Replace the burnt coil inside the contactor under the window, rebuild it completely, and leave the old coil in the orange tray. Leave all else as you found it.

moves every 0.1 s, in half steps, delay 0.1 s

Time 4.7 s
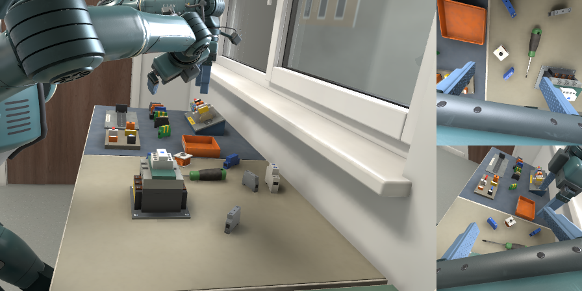C517 R476529480482544588578453540110e455508362 L493541516501600501515501401110e425500545

R512442542532550588500e498498501
R529456527530552592500e498498501
R554468511529558598500
R587478488528564601500
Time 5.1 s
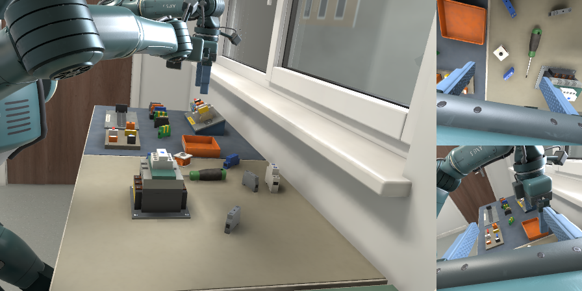C517 R479517489500514599599512498110e455507363 L493542516501600501516500401110e425500545

R608490465532570603500
R613504454534570599500
R601518455533568593500
R586532460529564586500e512508516
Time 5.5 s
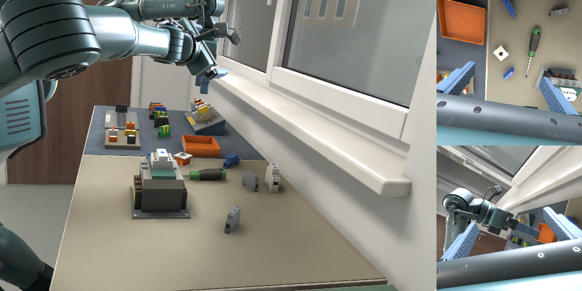C517 R500514483543508590551580468110e455508361 L493541516501600501516501401110e425500545

R564548462525562584500e516510521
R544564458521560581500e516512521
R522576456514556579500e515512519
R501582457510554576500e513512518
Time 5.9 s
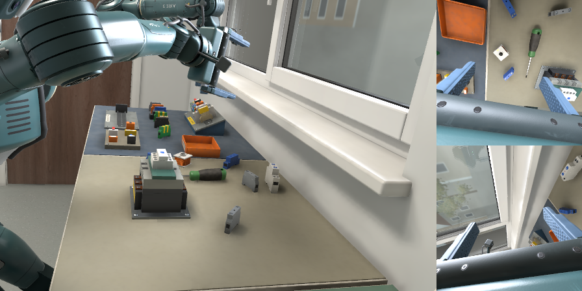C517 R515525474569531565477595479110e458510365 L493542516501600501516501401110e425500545

R480582458506550572500e512510519
R463578460499546569500e512510519
R449570461494542565500e512510519
R440560465491538560500e511510517
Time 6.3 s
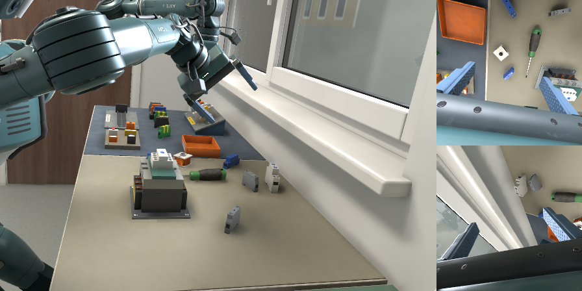C517 R511543465562567541426567503110e460512369 L493542516501600501516501401110e425500545

R435550465488534555500e510510515
R434540466487530551500e509508514
R433530469486524545500e507508512
R438522473485520540500e506506513
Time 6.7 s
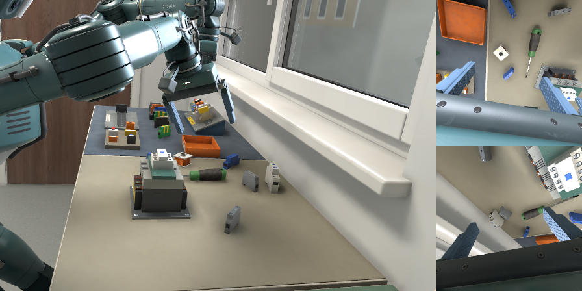C517 R497554457535591521407531522110e462515372 L493541516501600501515500401110e425500545

R443514474485516536500e506508513
R450506477486512530500e506508510
R459502481487510525500e505506508
R469502484488508519500e503502508
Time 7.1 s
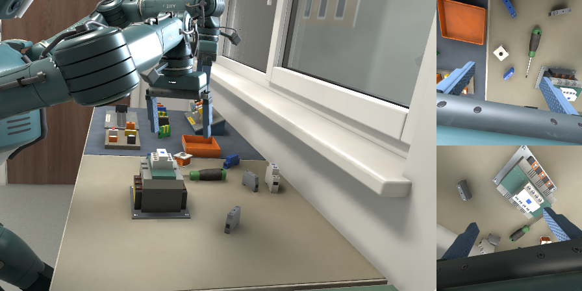C517 R484557451511599507406508532110e464516374 L493542516501600501516500401110e425500545

R476500489491504513500e502504503
R484498494495502508500
R492500495498502504500
hold
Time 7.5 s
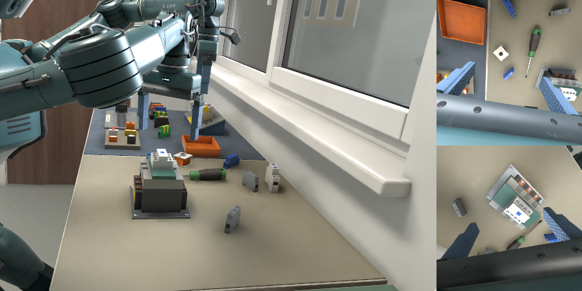C517 R479557448501600500407500536110e464517375 L493541516501600501516500401110e425500545

hold
R500500500
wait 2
L501502497
L498504494496498500500
L498508489491494501500
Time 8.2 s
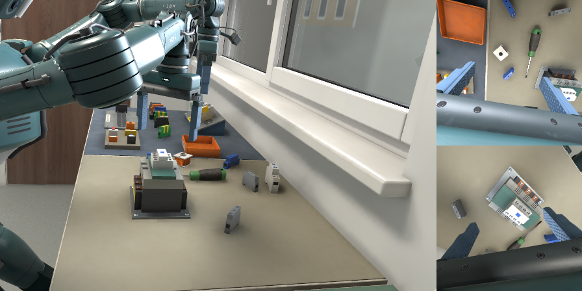C517 R479557448500600500407500536110e464517375 L493542515501600500516500401110e425500545

L500510486489492502500
L501512483488492503500
L498514478483490503500
L497518473481486503500e505524518
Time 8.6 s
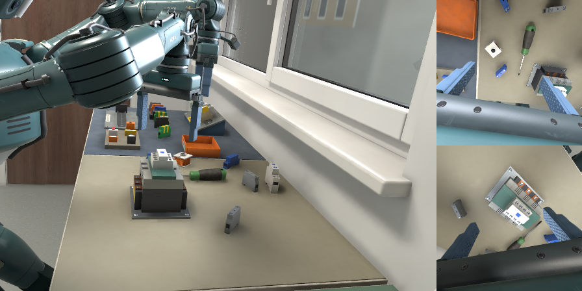C517 R479557448500600500407500536110e464517375 L493544512499600491522491403110e425502546

L497518469477484505500e506528520
L496516467475482509500e505528518
L495514465473478510500e504530521
L494512464470476512500e503534524
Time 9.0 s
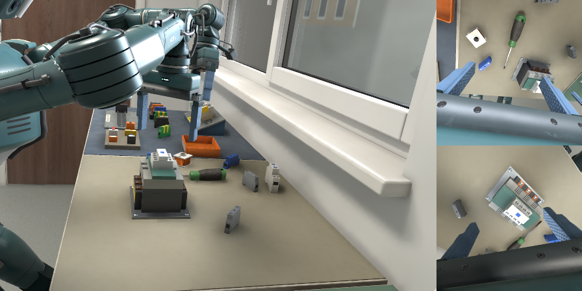C517 R479557448500600500407500536110e464517375 L492548505497596473535476409110e426507550

L491508460466474514500e502536525
L491506460464470518500e500540526
L491500460465468522500e497540525
L492492465462466526500e496542527
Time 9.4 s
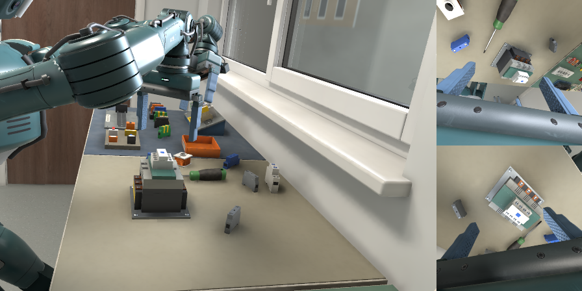C517 R479557448500600500407500536110e464517375 L491550496494585448557460428110e427515555

L491486468460466530500e492546529
L490480473458464534500e489550531
L492474479456462540500e484550531
L494468487455462545500e483552530
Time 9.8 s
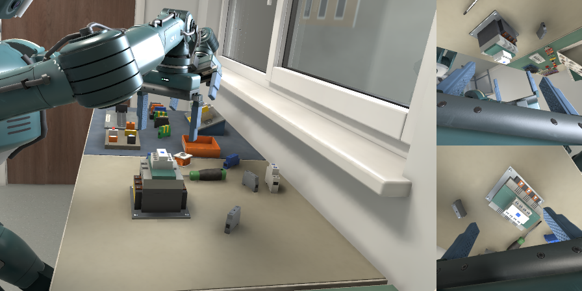C517 R479557448500600500407500536110e464517375 L489546490494564423582460460110e425525562

L497462495455464548500e476548529
L496456505453464553500e472550530
L498452515452466559500e469554529
L501450528450468563500e462548529
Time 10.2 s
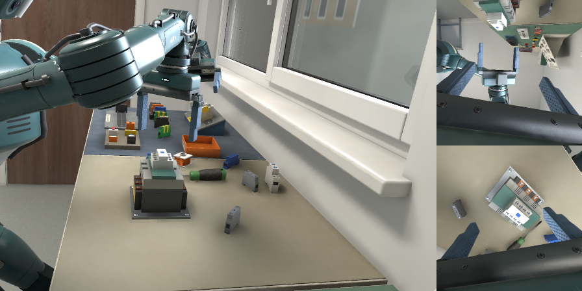C517 R479557448500600500407500536110e464517375 L488537489500531405599488497110e420536568

L502448541449470565500e459546528
L502446551448472568500e452544526
L503446560447476569500e451538524
L503450569443482571500e446534523
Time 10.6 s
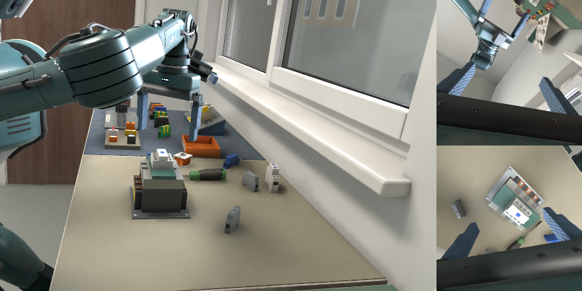C517 R479557448500600500407500536110e464517375 L488526499516496401590541513110e411546574

L502454577442486572500e440530521
L499456584440490574500e441524519
L497458585440492574500e437520516
L495462586439496572500e436508515
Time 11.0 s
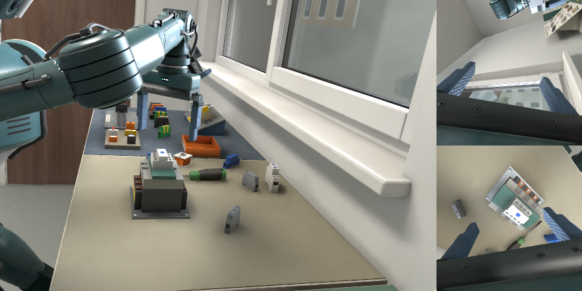C517 R479557448500600500407500536110e464517375 L488515517537467413553584491110e398552579

L492466585436500571500e436502512
L491470579433504571500e437496509
L489474573432508569500e436484507
L489476564433510566500e441472504
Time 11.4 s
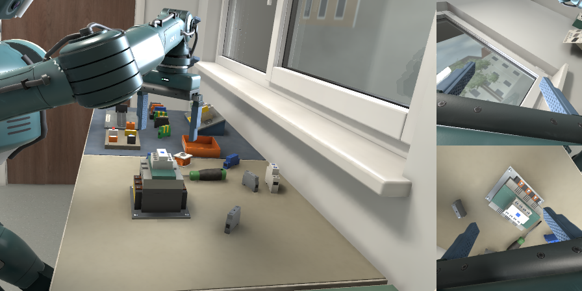C517 R479557448500600500407500536110e464517375 L486508535558455433504585447110e383553582

L490480551432510564500e443468500
L490480540431512563500
L489476524430516558500
Re501500502 L485472507429518557500e459450495
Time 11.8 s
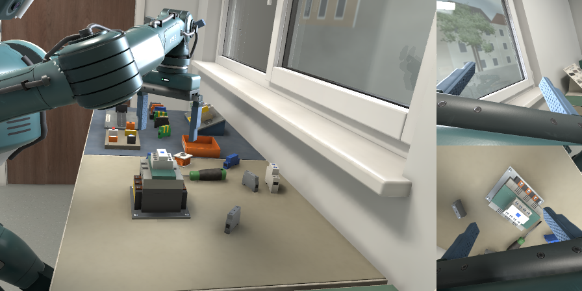C517 R479557448500600500407500536110e464517375 L483503546575457450465538414110e371546582

L484472489429520557500e459438491
L483474470428522558500e464434488
L480476458427522556500e469438484
L481488448429520557500
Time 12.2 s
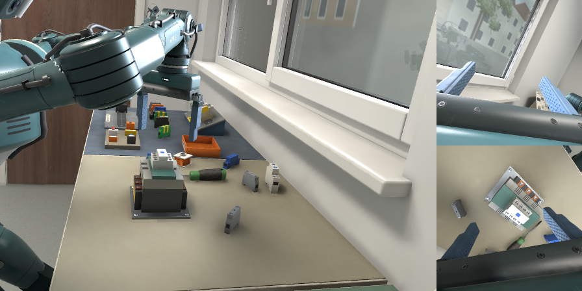C517 R479557448500600500407500536110e464517375 L480497542585467459449471419110e362534580

L483500440430518558500
L483516435431514560500
L485532443429506567500e483450477
L491550486422494568500e484476486
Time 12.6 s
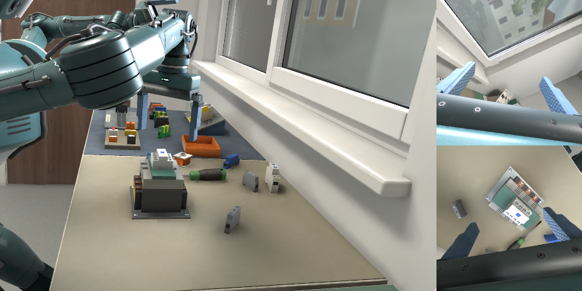C517 R479557448500600500407500536110e464517375 L476498529591486461468416456110e357520576

L505558553430480554500e494530509
L521560593451478536500e514580529
L532566588469486526500e533596533
L539574558479496527500e551592529
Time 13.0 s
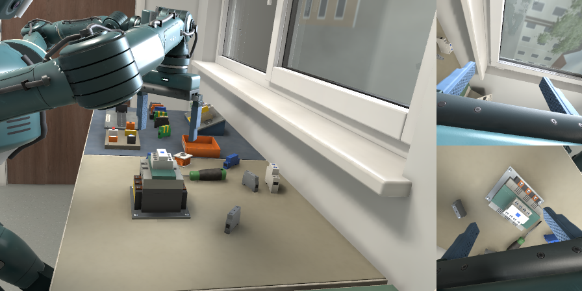C517 R479557448500600500407500536110e464517375 L478511541597505475505400499110e356526577

L543580523485506529500e564580523
L546584490489512528500e573570515
Re500498500 L546582464495518529500e583556507
L542576440502526529500e587544502
